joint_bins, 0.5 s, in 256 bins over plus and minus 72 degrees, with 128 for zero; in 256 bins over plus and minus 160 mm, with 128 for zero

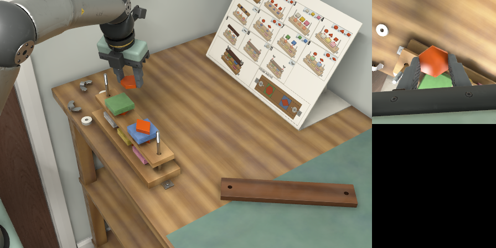R joints 33 25 64 105 -27 55 7, 516 157 948, 15 10 -98, 55 -84 0, 42. Torso joints 397. Camera 90 -766 1662, 41 64 -65, 84 -54 0

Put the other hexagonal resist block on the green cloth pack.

147 114 136 146 141 118 121 74 128
